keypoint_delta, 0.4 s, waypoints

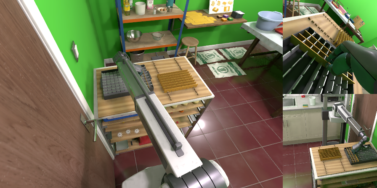R -30 729 790, 5 100 0, 96 -5 27, 0, tips 14 40 121, 23 54 121, 6 53 122, -8 29 64, -17 31 57. Base. Head -10 50. Camera 1673, 0 77 64, 100 0 0

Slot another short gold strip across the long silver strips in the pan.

R500502500t500499500i500501500m500501500r500500499l501500500 B500500500
